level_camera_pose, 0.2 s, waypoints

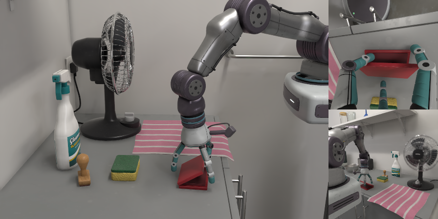R 93 469 956, 16 98 9, -64 18 -75, 94, tips 0 -27 123, 56 32 124, -61 35 122. Camera 504, 0 31 95, 100 0 0
R523617489516598509436518425094t500500500i500500500m500500500

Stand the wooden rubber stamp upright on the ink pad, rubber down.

R521615489509599505434510425094t500500499
